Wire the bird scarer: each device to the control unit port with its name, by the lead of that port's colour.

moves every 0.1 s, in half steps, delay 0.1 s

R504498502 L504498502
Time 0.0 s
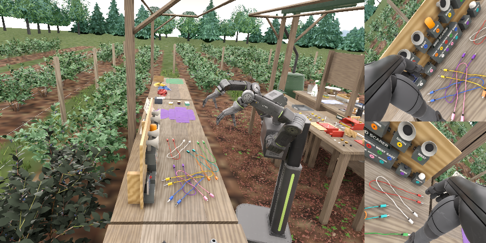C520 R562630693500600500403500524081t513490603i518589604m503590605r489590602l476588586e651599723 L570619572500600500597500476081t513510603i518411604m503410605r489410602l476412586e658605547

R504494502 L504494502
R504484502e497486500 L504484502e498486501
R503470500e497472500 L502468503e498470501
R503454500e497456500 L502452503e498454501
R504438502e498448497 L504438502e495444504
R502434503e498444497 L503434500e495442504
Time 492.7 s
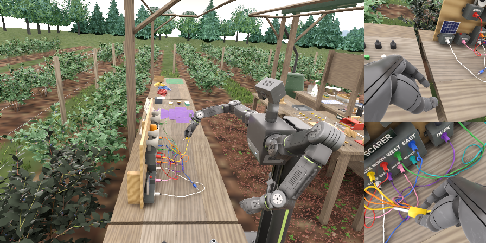C520 R515679658483552416448568553001t512530604i513550605m506538553r491535547l482535543e610629692 L580677470502566575598483513011t513477605i513443606m505463562r491467555l482467550e636582450

R423472540491564484500
R421474534492564486500
R419476528492562486500e435492484
R418478524493562488500e429488478
R419480518494558489500
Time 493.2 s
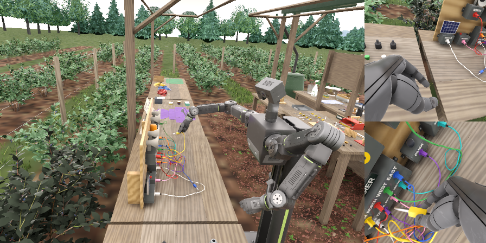C520 R500675665457550425478575563001t512530604i513550605m506538553r491535547l482535543e598628689 L580677470502566575598483513011t513477605i513443606m505463562r491467555l482467550e636582450

R421484512497554490500
R429488506497546492500
R437490502498536494500
R450494500500524497500
R463496498502514499500
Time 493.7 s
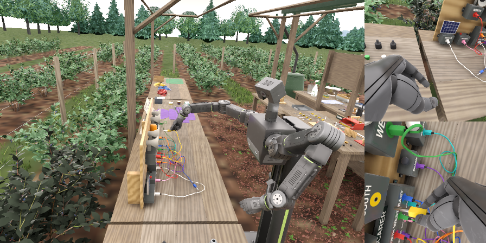C520 R484672668439552440503577564001t512530604i513550605m506538553r491535547l482535543e585627684 L579677470502566575598483513011t513477605i513443606m505463562r491467555l482467550e637582450

R478498497
R488498497
R494498499501502502500
hold
hold
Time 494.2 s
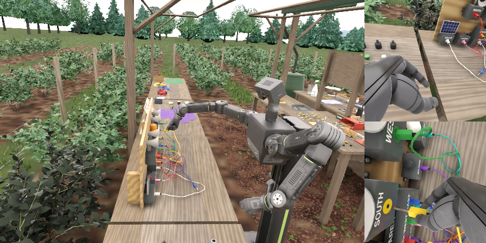C520 R480672667436552444506577564001t512530604i513550605m506538553r491535547l482535543e582627682 L580677470502566575598483513011t513477605i513443606m505463562r491467555l482467550e637582450

hold
R496498501
R488498501500498503500
R486500501
R487502500
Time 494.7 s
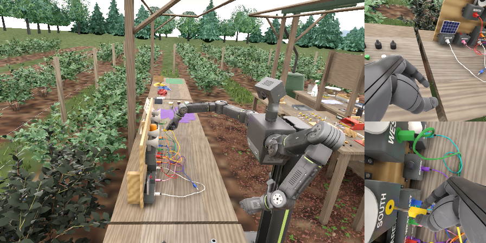C520 R478672668436552444505577564001t512530604i513550605m506538553r491535547l482535543e581627681 L580677470502566575598483513011t513477605i513443606m505463562r491467555l482467550e637582450

R492504499
R494504499
R494500499
R492498499
R490496500
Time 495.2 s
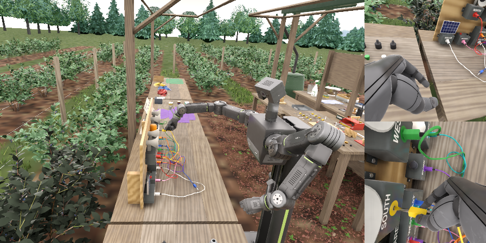C520 R476673667436551443505577564001t512530604i513550605m506538553r491535547l482535543e579628680 L580677470502566575598483513011t513477605i513443606m505463562r491467555l482467550e637582450

R491498502
R494498502
hold
hold
hold
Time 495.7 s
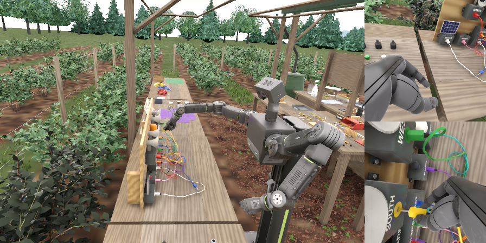C520 R475673668436552443505577564001t512530604i513550605m506538553r491535547l482535543e578628679 L580677470502566575598483513011t513477605i513443606m505463562r491467555l482467550e637582450

Rt504521491i503481492r500501499
hold
hold
Rt504520492i498480491
Rt502520492
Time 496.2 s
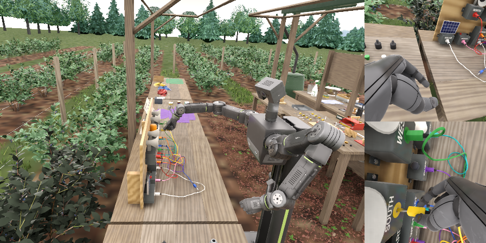C520 R475673668436552444505577564001t513531604i520550605m506538553r491536547l482535543e578628679 L580677470502566575598483513011t513477605i513443606m505463562r491467555l482467550e637582450

R500496497
hold
hold
R494498499t503524489i502477489
R487498500t504527487i503475487
